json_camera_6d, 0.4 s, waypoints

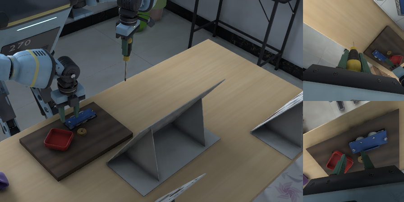R -302 55 1541, -8 78 62, 80 -32 50, 44. L -94 -198 1621, -8 78 62, -40 55 -74, 29. Base. Camera 1895, 8 -77 -63
{"right": {"position": [-0.302, 0.055, 1.541], "rotation": [-0.591, -0.541, 0.598, 0.803, -0.320, 0.503], "gripper": 0.044}, "left": {"position": [-0.094, -0.198, 1.621], "rotation": [0.914, 0.308, -0.265, -0.398, 0.548, -0.735], "gripper": 0.029}, "base": [0.000, 0.000, 0.000]}

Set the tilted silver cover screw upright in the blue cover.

{"right": {"position": [-0.330, 0.045, 1.497], "rotation": [-0.073, -0.772, 0.631, 0.989, -0.139, -0.056], "gripper": 0.072}, "left": {"position": [-0.101, -0.194, 1.615], "rotation": [0.914, 0.307, -0.266, -0.398, 0.548, -0.736], "gripper": 0.000}, "base": [0.000, 0.000, 0.000]}
